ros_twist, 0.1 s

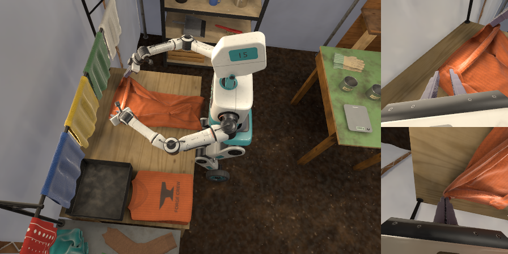R 721 -201 895, 55 8 -83, -14 99 0, 2. L 736 95 868, 52 -46 -73, -66 -75 0, 33. Base. Camera 264 866 2304, -1 -46 -89, -99 -9 6

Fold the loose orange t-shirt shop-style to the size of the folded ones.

right_twist: {linear: {x: 0.000, y: 0.000, z: 0.000}, angular: {x: 0.00, y: 0.00, z: 0.00}}
right_gripper: {position: 0.000}
left_twist: {linear: {x: -0.041, y: -0.096, z: 0.022}, angular: {x: 0.02, y: 0.06, z: -0.23}}
left_gripper: {position: 0.035}
cmd_vel: {linear: {x: 0.000, y: 0.000}, angular: {z: 0.00}}
